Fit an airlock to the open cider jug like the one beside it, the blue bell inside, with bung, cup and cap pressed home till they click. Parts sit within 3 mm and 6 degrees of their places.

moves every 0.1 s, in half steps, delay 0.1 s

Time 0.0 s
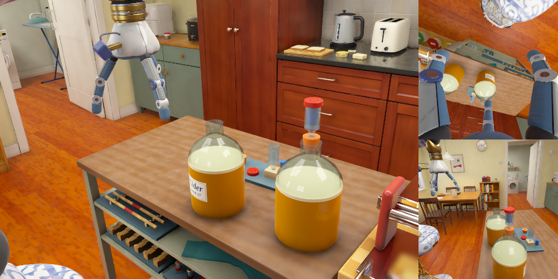C524 R465556419501600500438500578142t500418647i571541647m429541647e405512368

hold
R500494500
R500480500e500482500
R500464500e500464500
R500450500e500454500
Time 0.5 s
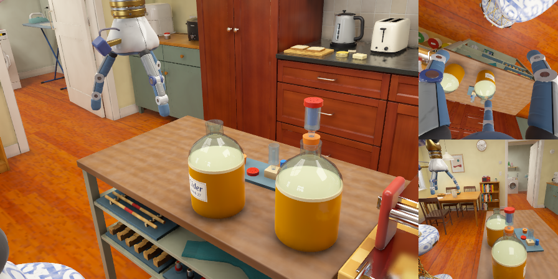C524 R465552419501600500438500578142t500418647i571541647m429541647e405508368

R500448500e503456501
R500452500e503456501
R500456500e500456500
R500462500e497456499
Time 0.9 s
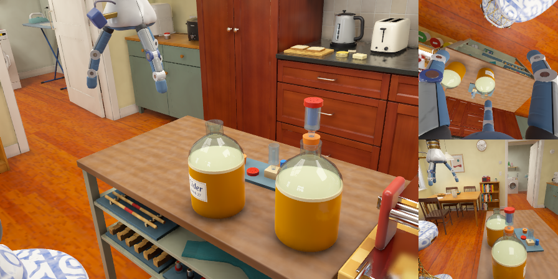C524 R465541419501600500438500578142t500418647i571541647m429541647e406499368

R500476500e497462499
hold
hold
hold
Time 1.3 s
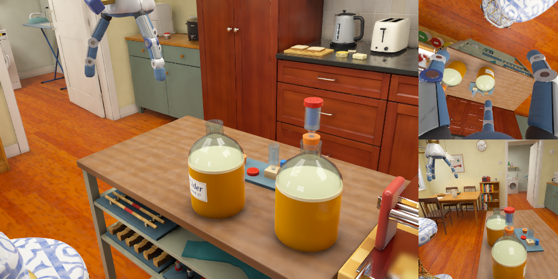C524 R465538419501600500438500578142t500418647i571541647m429541647e405494368

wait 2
B501500500
B505501500
B511503500
B518506500
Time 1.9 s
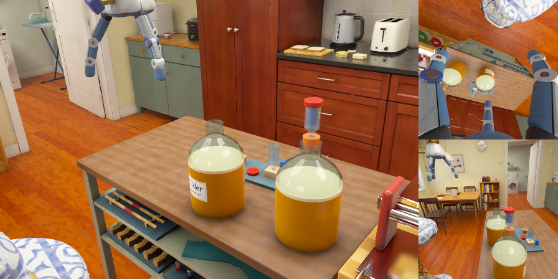C524 R466538420501600501438500578142t500418647i571541647m429541647e406494370

B524507500
B529508500
B534510499
B539511499
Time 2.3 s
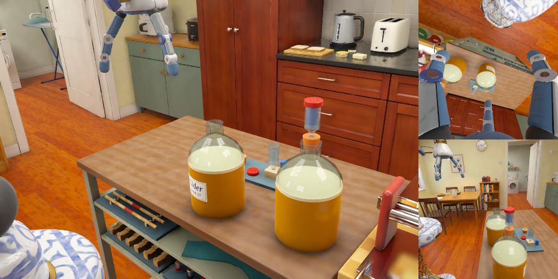C524 R472538429501600500438500578142t500418647i571541647m429541647e413494380

B543512499
B545513500
B548514500
B550515500
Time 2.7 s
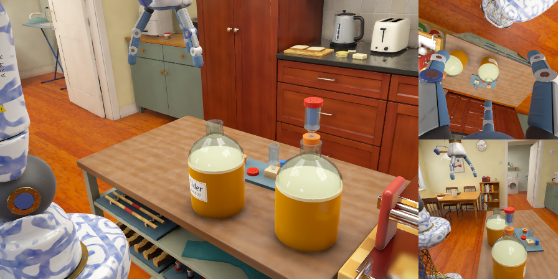C524 R483538444501600501438500578142t500418647i571541647m429541647e425494396

B550514499
B549514499
B547514500
B546513500
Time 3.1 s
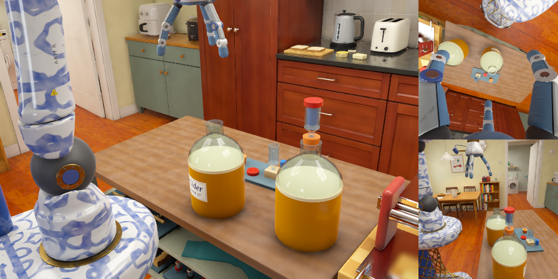C524 R496538462501600500438500578142t500418647i571541647m429541647e437494413

B543512500
B539511499
B535510499
B530509500
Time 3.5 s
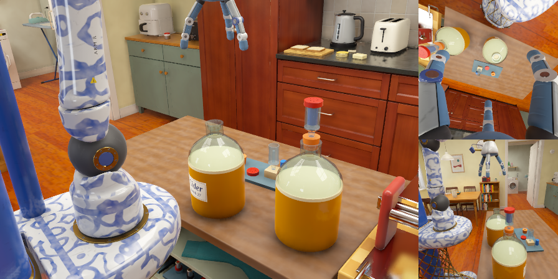C524 R506538477501600500438500578142t500418647i571541647m429541647e447494427

B524507500
B518505500
B512503500
B506502500
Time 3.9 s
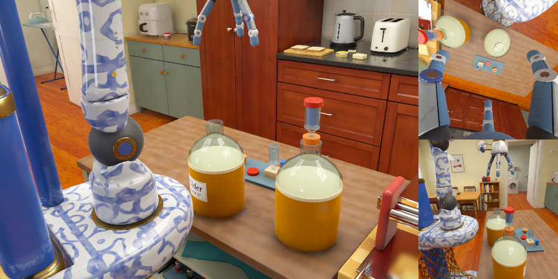C524 R512538485501600500438500578142t500418647i571541647m429541647e452494434

hold
hold
hold
hold
